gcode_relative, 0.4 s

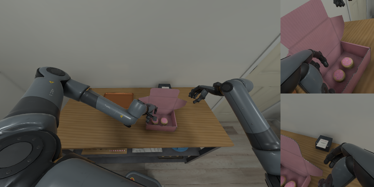R 620 -182 244, -23 42 -88, 96 26 -13, 40, tips 17 19 124, 26 75 125, 6 75 124, -15 75 121. L 472 53 139, -4 -14 -99, -98 20 1, 37, tips 17 -10 114, 27 -83 115, 6 -44 74, -13 -40 66. Base. Head 18 45. Camera 128 24 696, 67 21 -71, 30 -95 0

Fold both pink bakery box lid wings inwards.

T1 G91 G1 X0.0 Y0.0 Z0.0 A0.0 B0.0 C0.0 S40.2
T2 G91 G1 X0.0 Y0.0 Z0.0 A0.0 B0.0 C0.0 S75.6
T2 M100 (thumb) -0.3 20.3 9.3
T2 M100 (index) 1.8 -20.9 8.3
T2 M100 (middle) 0.0 -39.2 46.9
T2 M100 (ring) -1.2 -28.2 48.2
